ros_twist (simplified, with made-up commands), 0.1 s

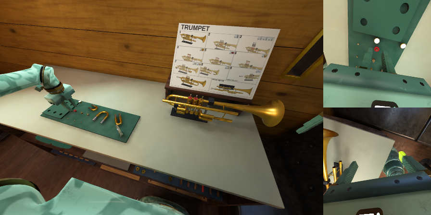R 360 -360 240, -1 0 -100, -87 -50 1, 110. L 429 624 49, 0 0 -100, 100 -4 0, 25. Base. Head 15 48. Camera 146 20 523, 65 17 -74, 26 -97 0

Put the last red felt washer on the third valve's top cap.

right_twist: {linear: {x: 0.000, y: 0.000, z: 0.000}, angular: {x: 0.00, y: 0.00, z: 0.00}}
right_gripper: {position: 0.110}
left_twist: {linear: {x: -0.002, y: 0.000, z: -0.054}, angular: {x: 0.00, y: 0.00, z: 0.00}}
left_gripper: {position: 0.025}
cmd_vel: {linear: {x: 0.000, y: 0.000}, angular: {z: 0.00}}
head: {pan: 0.00, tilt: 0.00}
